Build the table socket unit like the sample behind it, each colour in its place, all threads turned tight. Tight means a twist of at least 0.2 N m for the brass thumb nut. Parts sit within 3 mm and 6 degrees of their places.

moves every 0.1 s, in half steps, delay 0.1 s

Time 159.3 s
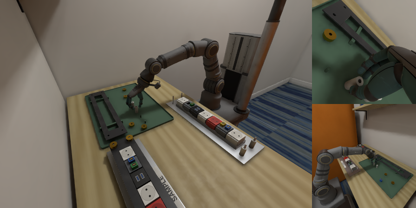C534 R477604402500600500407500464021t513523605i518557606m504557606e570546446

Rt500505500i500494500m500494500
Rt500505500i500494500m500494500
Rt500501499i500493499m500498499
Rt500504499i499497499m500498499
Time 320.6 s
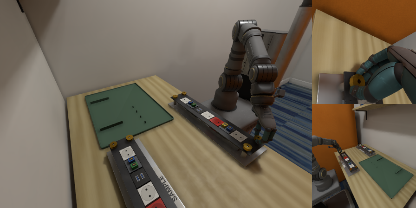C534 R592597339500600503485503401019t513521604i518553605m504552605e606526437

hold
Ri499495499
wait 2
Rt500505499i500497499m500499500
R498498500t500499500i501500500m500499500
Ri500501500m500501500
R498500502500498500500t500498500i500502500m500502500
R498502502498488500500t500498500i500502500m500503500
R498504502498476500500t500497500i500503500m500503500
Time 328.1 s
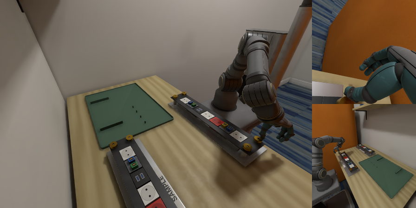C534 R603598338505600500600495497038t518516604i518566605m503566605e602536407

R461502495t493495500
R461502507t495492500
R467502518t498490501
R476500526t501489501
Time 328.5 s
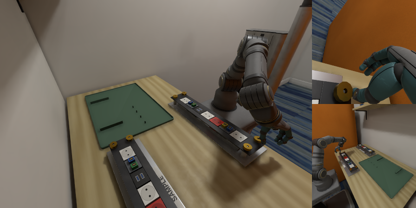C534 R598598336505600499600495497036t507518603i518566605m503566605e600538404

R487500531t505491501
R498500533t508495501
R511500529t509499501
R520500523t508502500
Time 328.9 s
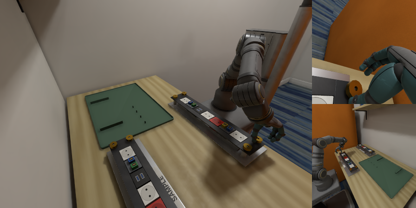C534 R596598340505600499600495497048t507506604i518566605m503566605e600536407

R528498511t505504500
R533498501t502506500
R530498487t500506500
R524498476t498507500
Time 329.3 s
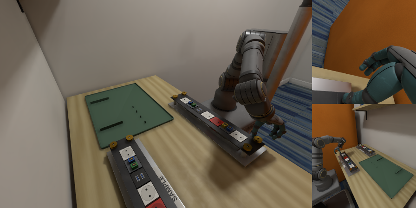C534 R600598342505600499600495497047t517506605i518566605m503566605e601534410

R508500466t496506500e505516471
R494500465t493504500
R477502472t492501500
R466502481t492498500
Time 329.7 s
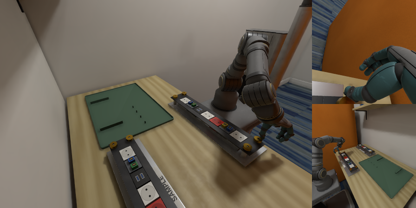C534 R602598338505600500600495497037t517517604i518566605m503566605e602536406

R461502495t493495500
R463502506t496492500
R467500518t499490500
R474500525t502489501
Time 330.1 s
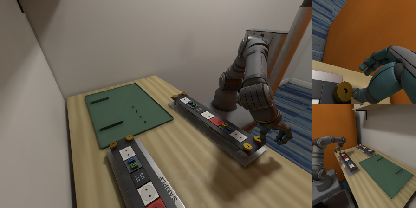C534 R598598336505600499600495497035t508519604i518566605m503566605e601538404

R471502521501500504500t505491501
R468504516500500510500t507494501
R475504506t507499500
R482502503t503503500
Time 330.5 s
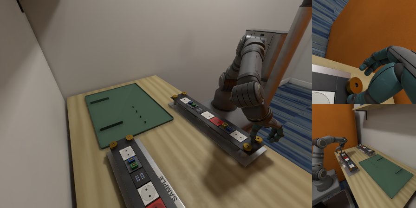C534 R594599339503600499600497498046t510508604i518566605m503566605e600537405

Rt501504500
R496500501500500502500
hold
hold
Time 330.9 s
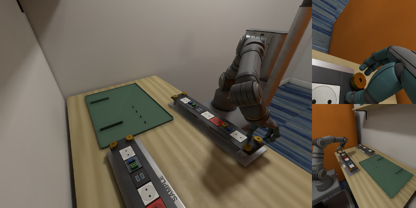C534 R592599339500600499600500497043t513511604i518566605m503566605e600537405

R509496505501500494500
R517494507500500490500
R522494512500500490500t500501500
R521496519
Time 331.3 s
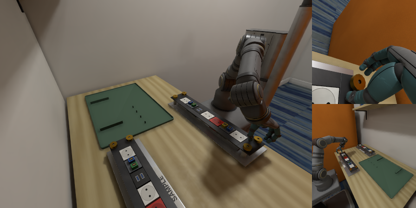C534 R593599339502600500600498497043t513511604i518566605m503566605e600537406

R524498520499500496500
R527498518
R532498509
R535498500t499505500
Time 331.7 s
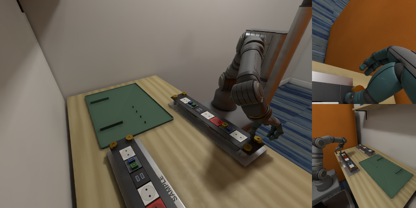C534 R597599342505600499600495497046t513508605i518566605m503566605e601535409

R532498486t498507500
R526498473t497508499
R510500466t495507499
R496500462t493504499
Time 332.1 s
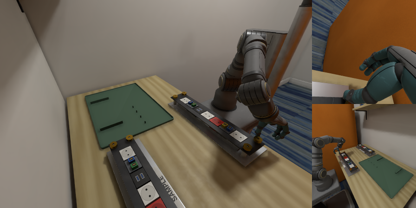C534 R602598341505600500600495497040t518514604i518566605m503566605e602535408

R478502469t493500500
R468500481t494497500
R462500494t496495501
R465500508t498494501
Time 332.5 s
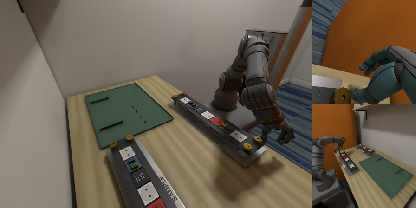C534 R600599336505600500600495497036t510518604i518566605m503566605e601537405

R471500519t501493501
R478500526t503492501
R489500530t506493501
R501498532t508496501
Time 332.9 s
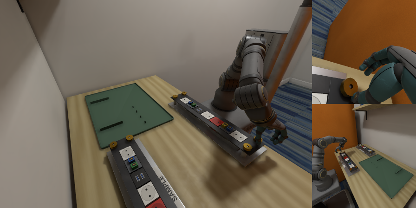C534 R596599338505600499600495498041t505513604i518566605m503566605e599537405

R513500530t509499500
R522498523t508502500
R531498513t506505500
R533498501t503506500
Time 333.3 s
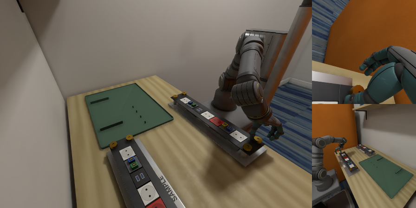C534 R597599342505600499600495497048t514506604i518566605m503566605e600535409

R530500487t500507500e515502493
R524500476t498505500
R511500468t496505500
R494500465t494503500
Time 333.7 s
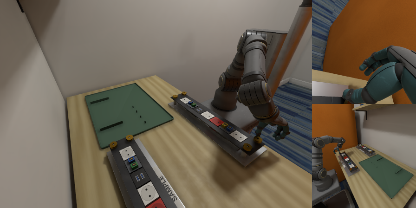C534 R602599340505600500600495497041t520512605i518566605m503566605e602535408

R477500472t492501500
R466500481t492498500
R462500494t493495500
R463502506t496492500
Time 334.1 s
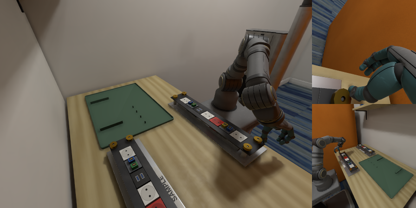C534 R601599336505600500600495497034t513520604i518566605m503566605e602537404

R469502518t499490500
R476502526t501489501
R487500533t504490501
R498498535t507494501
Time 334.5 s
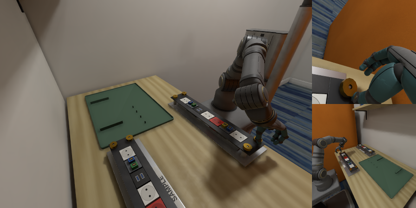C534 R596599338505600499600495498043t505511604i518566605m503566605e600537405

R511498531t509498501
R520498523t508502500
R518500521t505504500
R508500521t503506500
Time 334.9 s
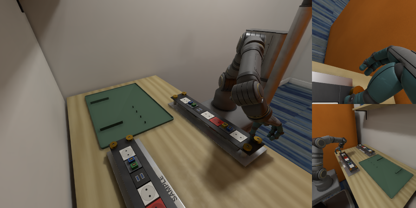C534 R597599342505600499600495497049t513505605i518566605m503566605e601535408

R488500512t501505500
R469498497t498504500
R462500478501500506500t497502500
R462502468500500510500
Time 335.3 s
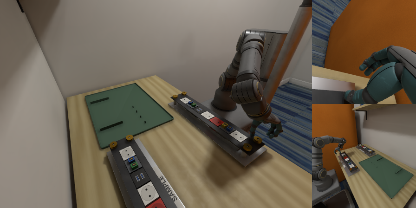C534 R597599344505600499600495497043t516511604i518566605m503566605e601534410

R473502472500500510500
hold
hold
hold
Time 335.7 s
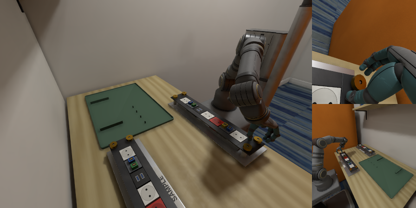C534 R592599340501600500600499498042t513512604i518566605m503566605e600537406

hold
hold
R498500500500486500500t500505500i500496500m500496500
R500500500500472500500t500508499i500495499m500498500
R500500500500460500500t500502500i500498500
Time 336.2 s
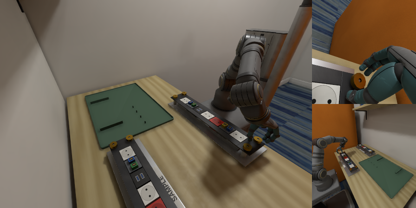C534 R592599339500600499600500501038t513514604i518565605m503564605e600537405

R500498500500454500500t500505500i500496500m500498500
R498498502502452500500t501515497i500489498m500494499
R498498502502454500500t500503500i500498500m500499500
R498498502500466500500t499496501i500503501
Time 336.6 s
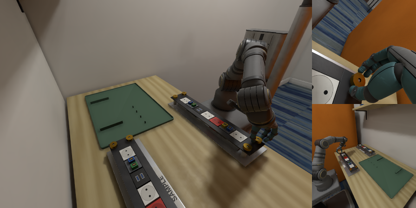C534 R592599339500600500596500528024t514522604i518556604m503560604e598541400

Rt499493501i500506501m500502501
hold
Rt500503500i500496500m500498500
Rt500507500m500495500
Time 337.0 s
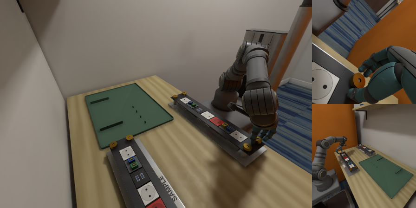C534 R592599339500600500593500536033t513516605i518561605m503562605e598542399

Ri500495500m500495500
Rt500506500i500495500m500495500
Rt500500499i500495500m500495500
Ri500495500m500495500
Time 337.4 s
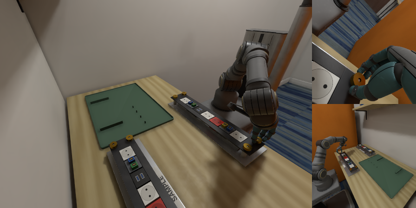C534 R592599339500600500593500536022t513521605i518556606m503556605e598542399

Ri500499500m500495500
Rm500495500
Ri500501499m500497500
Rt501511498i499490497m500497498
Rt502521494i499484494m500494496
Rt502522493i499483494m500493496
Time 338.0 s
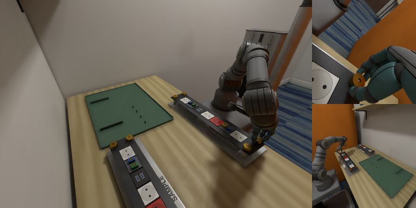C534 R592599339500600500593500536020t513521604i518554605m503552606e598542399

Rt503522493
Rm501493497
R498500500500506500500t503522492i500483494
R498500500500542500500t503523492e510482521
